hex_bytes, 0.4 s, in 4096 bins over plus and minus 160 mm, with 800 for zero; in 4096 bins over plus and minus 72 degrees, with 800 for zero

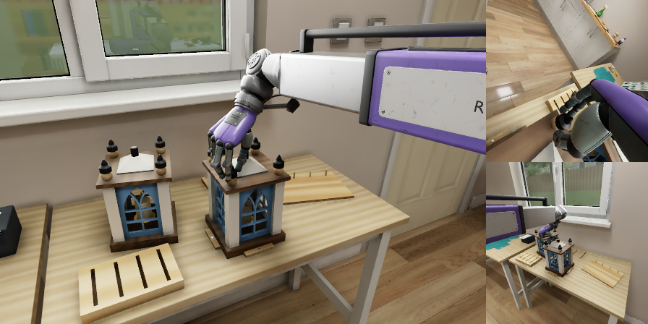R -21 322 606, -7 100 7, -62 1 -79, 30, tips 15 25 122, 24 70 123, 6 70 123, -9 31 78, -18 32 70. Base. Camera 550, 0 44 90, 100 -1 0

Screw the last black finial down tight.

7FB8027FA7FD7F87E5B487FE80C8008017E28008007E2804800800800800800800800800800
